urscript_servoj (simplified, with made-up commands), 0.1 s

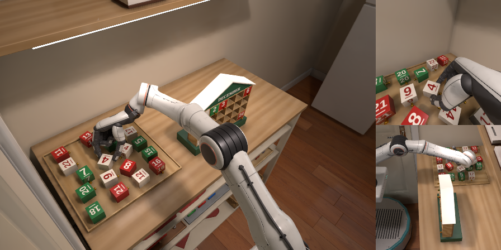R joints -1 52 58 27 80 -76, 755 209 46, -36 36 -86, 71 70 0, 22, tips 21 35 176, 22 95 178, 9 62 101, -14 57 91, -30 56 82. Torso joints 448. Base. Camera 89 345 852, 55 -44 -71, -58 -81 6
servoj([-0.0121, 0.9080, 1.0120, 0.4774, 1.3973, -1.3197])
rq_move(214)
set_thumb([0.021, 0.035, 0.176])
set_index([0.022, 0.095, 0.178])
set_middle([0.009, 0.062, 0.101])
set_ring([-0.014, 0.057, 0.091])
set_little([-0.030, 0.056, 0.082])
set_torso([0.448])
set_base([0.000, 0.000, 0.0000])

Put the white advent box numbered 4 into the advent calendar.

servoj([-0.0126, 0.8820, 1.0094, 0.4597, 1.4108, -1.2938])
rq_move(243)
set_thumb([0.023, 0.062, 0.170])
set_index([0.025, 0.071, 0.170])
set_middle([0.009, 0.062, 0.097])
set_ring([-0.014, 0.057, 0.087])
set_little([-0.029, 0.057, 0.078])
set_base([0.000, 0.000, 0.0002])
